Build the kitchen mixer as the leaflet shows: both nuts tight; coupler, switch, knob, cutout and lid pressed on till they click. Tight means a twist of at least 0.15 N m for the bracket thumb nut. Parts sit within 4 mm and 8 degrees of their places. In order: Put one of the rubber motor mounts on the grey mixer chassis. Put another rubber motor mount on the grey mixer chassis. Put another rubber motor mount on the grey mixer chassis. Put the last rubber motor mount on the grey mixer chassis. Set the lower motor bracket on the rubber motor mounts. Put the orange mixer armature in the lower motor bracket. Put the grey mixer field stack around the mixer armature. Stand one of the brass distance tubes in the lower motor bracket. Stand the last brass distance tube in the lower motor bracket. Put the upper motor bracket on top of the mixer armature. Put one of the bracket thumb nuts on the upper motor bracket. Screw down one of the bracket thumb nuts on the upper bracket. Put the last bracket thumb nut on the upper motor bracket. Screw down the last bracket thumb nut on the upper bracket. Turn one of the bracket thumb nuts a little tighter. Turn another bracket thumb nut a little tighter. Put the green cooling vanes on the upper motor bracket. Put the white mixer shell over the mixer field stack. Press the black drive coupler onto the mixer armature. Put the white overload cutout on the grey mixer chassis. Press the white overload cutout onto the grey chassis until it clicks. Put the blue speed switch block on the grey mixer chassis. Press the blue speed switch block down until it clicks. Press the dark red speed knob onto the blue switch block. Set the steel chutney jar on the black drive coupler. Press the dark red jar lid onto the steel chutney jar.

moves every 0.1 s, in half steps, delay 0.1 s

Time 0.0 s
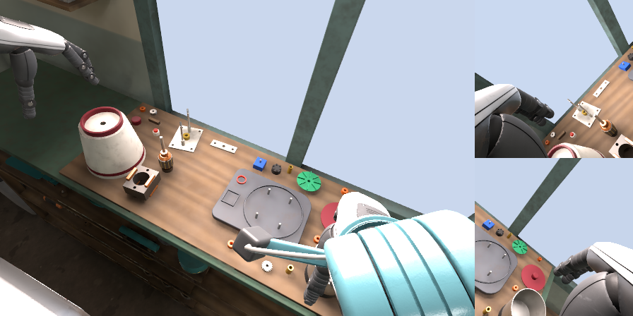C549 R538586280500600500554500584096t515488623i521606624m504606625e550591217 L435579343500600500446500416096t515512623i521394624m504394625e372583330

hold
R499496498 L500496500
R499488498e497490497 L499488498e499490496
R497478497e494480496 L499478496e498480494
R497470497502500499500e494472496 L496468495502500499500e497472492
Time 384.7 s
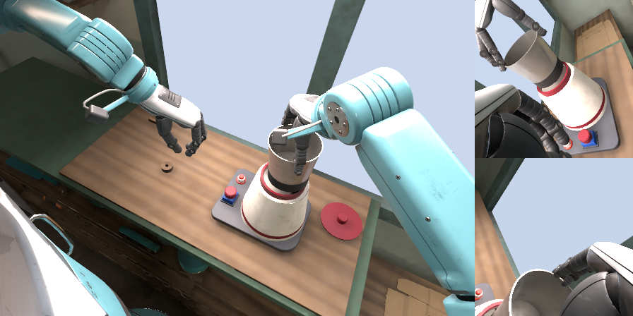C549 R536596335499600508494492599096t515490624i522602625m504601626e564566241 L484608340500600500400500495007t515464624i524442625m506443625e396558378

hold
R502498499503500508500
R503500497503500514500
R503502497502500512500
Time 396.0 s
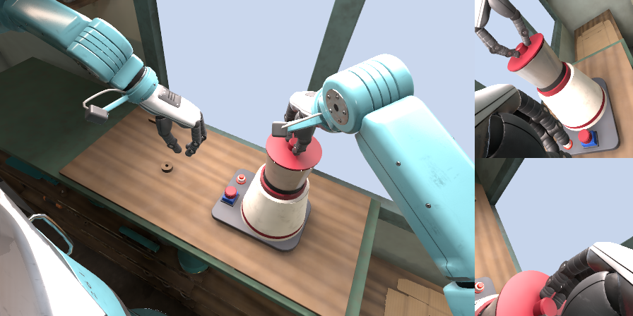C549 R536594335502600504494497600017t515530624i524562625m506562625e563564243 L483608340500600500400500495007t515464624i524442625m506443625e396558378

R500520500
R502522499
R502524499t501511497
Rt501512497m500494497
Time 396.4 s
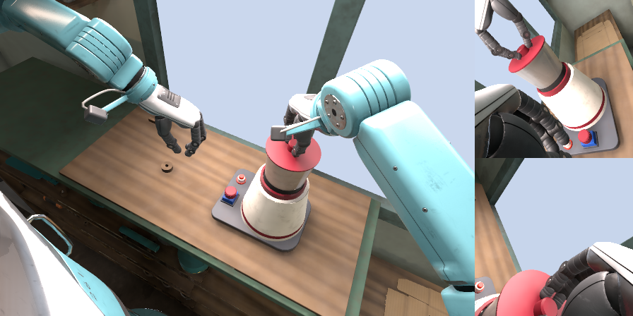C549 R536595335503600504494496600017t515530624i524562625m506562625e563565243 L483607340501600500400500495007t515464624i524442625m506443625e396558378

Rt501513497i499494498
Rt501514497i499493498
Rt501514496m500493497
R501520502t501515496
R501510502
R500498500t501514496
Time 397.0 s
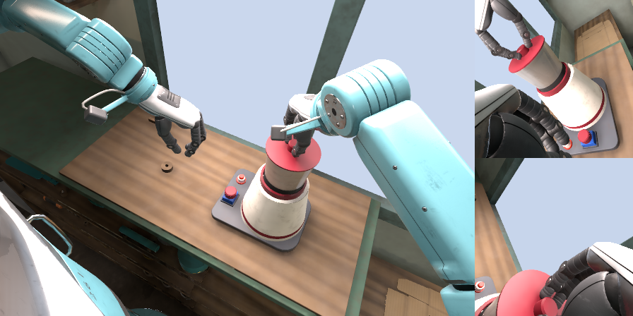C549 R536595335502600504494496600017t515530624i524561625m506562625e563565243 L483608340500600500400500495007t515464624i524442625m506443625e396558378

R500496500m500493498
hold
hold
Rt501513496i499494498
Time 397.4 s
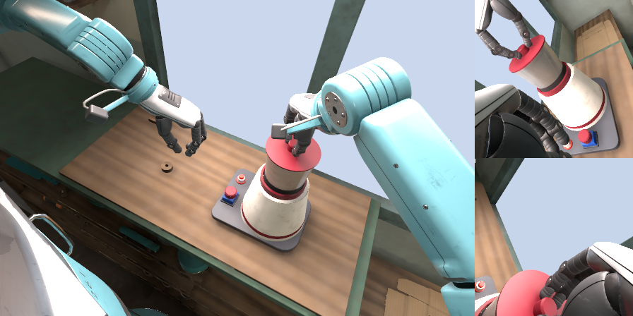C549 R536595335502600503494497600017t515530624i524562625m506562625e563564244 L483608340500600500400500495007t515464624i524442625m506443625e396558378

Rt501512497m500494497
R500500500t501506499i499497499m500497499
R500502500t500501500i500500501m499500500
Rt500499500i500501500m500501500
Rt500499500i500502500m500502500
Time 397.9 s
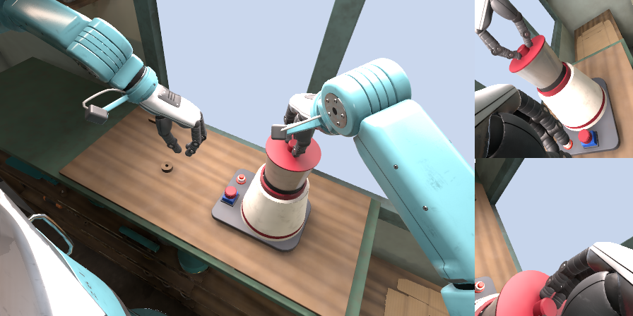C549 R536595335502600504494496600019t515529624i524562626m506563626e563565243 L483607340500600500400500495007t515464624i524442625m506443625e396558378

R502486499t500498500i500502500m500502500
R500462500t500498500i500503500m500503500
R500456500t500497500i500503500m500503500e497474505
R498476501t500499500i500504500m500503500
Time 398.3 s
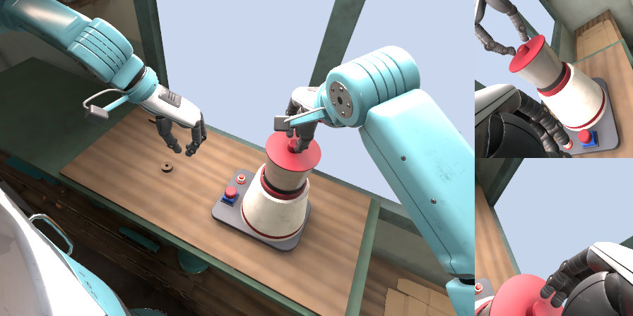C549 R537590335502600504494496600023t515527624i524565626m506566626e563563244 L484608340500600500400500495007t515464624i524442625m506443625e396558378

R500494500t500499500
hold
hold
R513486487t500498500i500502500m501502500
R531476473498498501500t500492500i500507500m501508500
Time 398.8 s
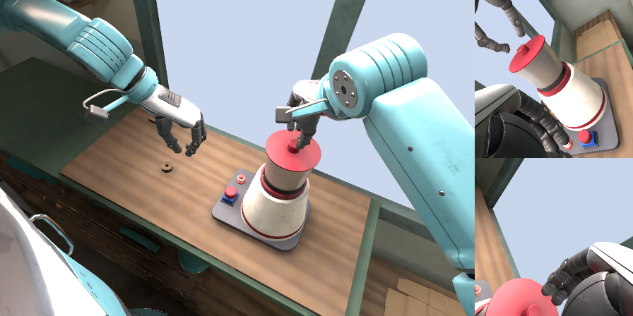C549 R537588335502600504494497600027t515526624i524568626m506568626e563561244 L483607340500600500400500495007t515464624i524442625m506443625e396558378

R557480449498496501500t500487500i500512500m500513500
R578494432498496501500t500483500i500516500m500516500
R591504419496494501500t500485500i500515499m500514499
R594508416496494501500e503508413
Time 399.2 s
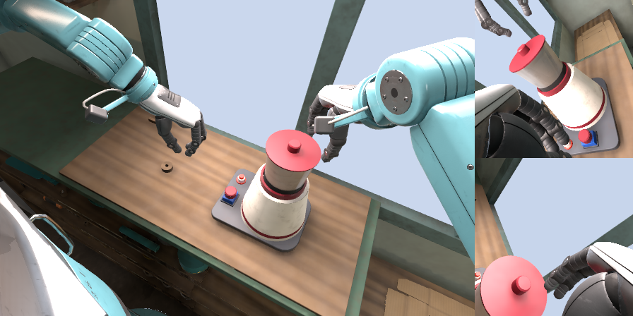C549 R547585325502600503492497600051t515514624i524580626m506580626e565561234 L483608340500600500400500495007t515464624i524442625m506443625e396558378

R590510422496494501500m500504500
R582510429496496501500i500501500
R568508439497496503500
R554506453
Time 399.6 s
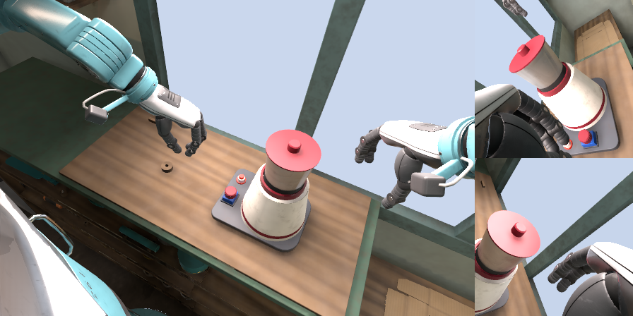C549 R566587309501600501488499599070t515505624i524589625m507589625e565564218 L483607340500600500400500495007t515464624i524442625m506443625e396558378

R531504473
hold
hold
hold
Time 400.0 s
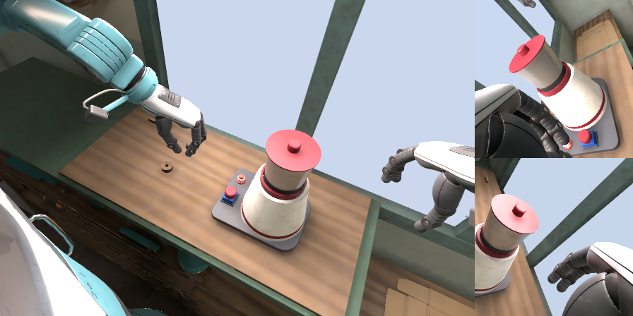C549 R573588302500600500487500599070t515504624i524589625m507589625e564565214 L483608340500600500400500495007t515464624i524442625m506443625e396558378

hold
hold
R500500500
hold
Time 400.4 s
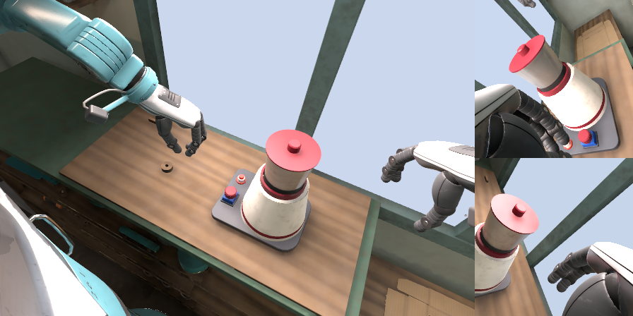C549 R573588302500600500487500599070t515504624i524589625m507589625e564565214 L483608340500600500400500495007t515464624i524442625m506443625e396558378

hold
hold
hold
hold
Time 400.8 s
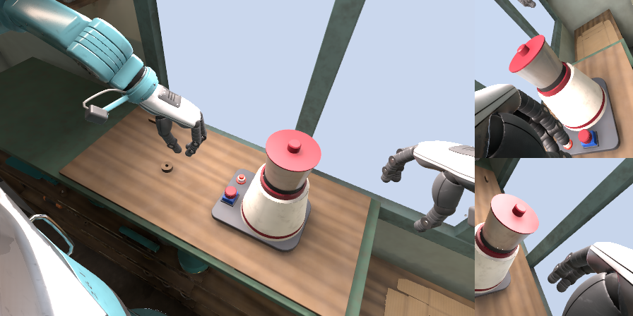C549 R573588302500600500487500599070t515504624i524589625m507589625e564565214 L483608340500600500400500495007t515464624i524442625m506443625e396558378

done
